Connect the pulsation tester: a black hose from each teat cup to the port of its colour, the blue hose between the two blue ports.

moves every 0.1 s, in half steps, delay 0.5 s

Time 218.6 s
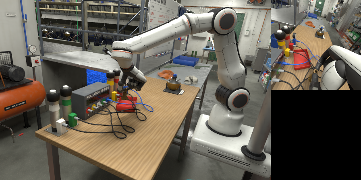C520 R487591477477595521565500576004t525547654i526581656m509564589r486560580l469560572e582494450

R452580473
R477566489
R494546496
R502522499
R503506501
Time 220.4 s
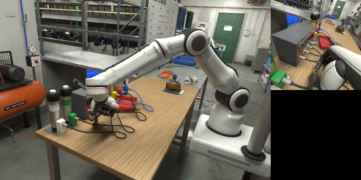C520 R456621458469594515545500589004t525547654i526581656m509564589r486560580l469560572e555515439

R506508504t500506498i501495498
R504504503t500502499i500498499
Rt500499500i500501500
Rt500498500
Rt500498500i500502500
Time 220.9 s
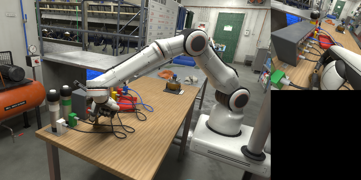C520 R457624459469594515545500589004t525547654i526581656m509564589r486560580l469560572e554516439

Rt500498500i500502500
Rt500495500i499507499m500499502r500499502l500499502
Rt500494500i499509499m500499508r500496504
Rt500497500i499507500m500497511r500498508l501497507
Rm500498511r500499506l501498504
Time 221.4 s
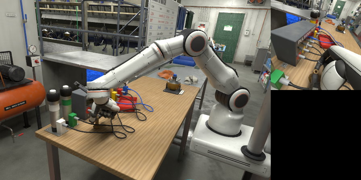C520 R457625460469594515545500589006t524546654i526582657m509564589r486560580l469560572e554516439

Rm500499507r500500504l501498507
Rm500501504r500500503l501499506
R504496500m500501503r500500503
R510488497r500500503
R515480495r500500503l500500501
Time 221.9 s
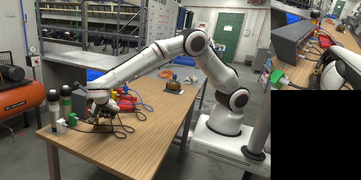C520 R457625460469594515545500589015t524540654i524592656m509562599r486557586l469557577e554516439

R521474492r500500503l500500501
R522474491
R521474492
R519474493
R513482495
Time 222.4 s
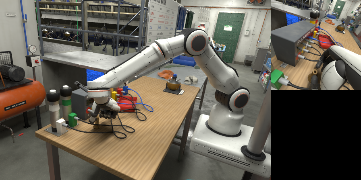C520 R458623459469594515545500589015t524540654i524592657m509562605r486557591l470556584e555515439

hold
hold
hold
R508480498
R518460495499500503500
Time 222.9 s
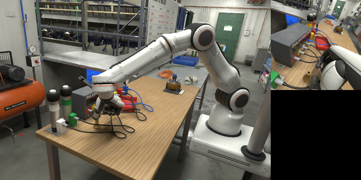C520 R462617457469594515545501589015t524540654i524592657m509562605r486557594l470556585e560510439

R532438488496500505500
R546428481495500503500
R561424474495500503500
R571430468493500504500
R573432467493500504500
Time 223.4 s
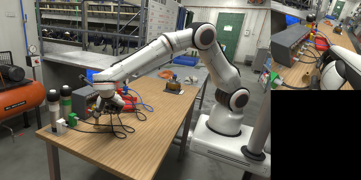C520 R464614456469594515545501589015t524541654i524592657m509562605r486557594l470556585e561509439

R568440470495500503500
R552456478
R537468484497502499500
R519484493
hold
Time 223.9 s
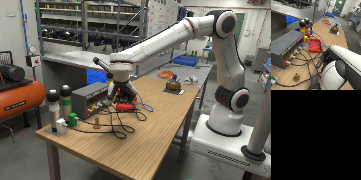C520 R478596449465593510544508589015t524541654i524592657m509562605r486557594l470556585e578497442

R501500502500500500500
R501500502
hold
hold
hold
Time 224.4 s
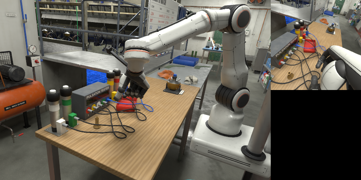C520 R488587444463593508545510589015t524541654i524592657m509562605r486557594l470556585e591491444

hold
hold
hold
hold
hold
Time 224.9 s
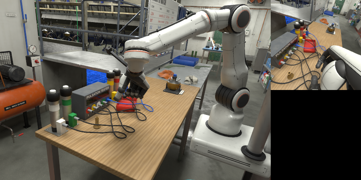C520 R488587444463593508545510589015t524541654i524592657m509562605r486557594l470556585e591491444

hold
hold
hold
hold
hold
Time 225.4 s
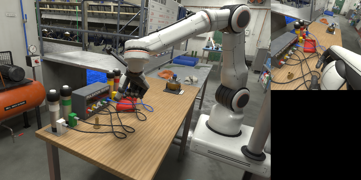C520 R488587444463593508545510589015t524541654i524592657m509562605r486557594l470556585e591491444

done
